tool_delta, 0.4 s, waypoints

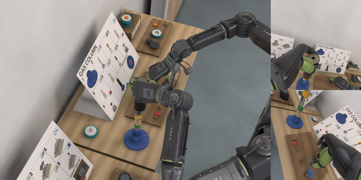R 150 1314 1063, 0 100 1, -94 0 -35, 27, tips 17 17 107, 16 76 108, 7 43 74, -10 40 66, -22 39 60. L 63 1051 874, -7 61 79, 100 6 4, 23, tips 15 -26 124, 23 -61 124, 6 -68 125, -10 -44 56, -22 -42 51. Base. Camera 1427, 3 78 62, 100 -4 0

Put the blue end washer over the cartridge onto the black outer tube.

R432434572500501480500t500500501i501500501m500500499r500500500l500500500 L496501502500500500485t499476492i499506498m499516492r500501500l500500500 B500500500
